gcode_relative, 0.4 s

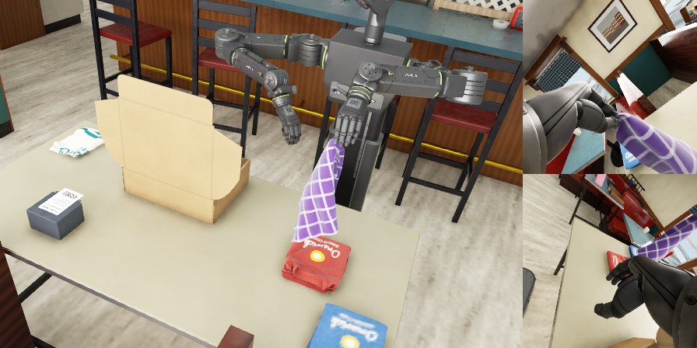R 351 -158 231, 0 0 -100, 53 85 0, 45, tips 13 11 105, 17 68 106, 4 68 105, -10 69 102, -23 70 91. L 643 61 441, 40 0 -91, -91 -1 -40, 0, tips 12 -30 105, 17 -40 105, 3 -42 105, -10 -38 102, -23 -40 92. Base. Camera 1671 240 1031, -77 -28 -58, -40 91 9

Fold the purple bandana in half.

T1 G91 G1 X0.3 Y0.0 Z-0.1 A0.0 B0.0 C0.0 S44.9
T2 G91 G1 X-18.1 Y1.2 Z0.7
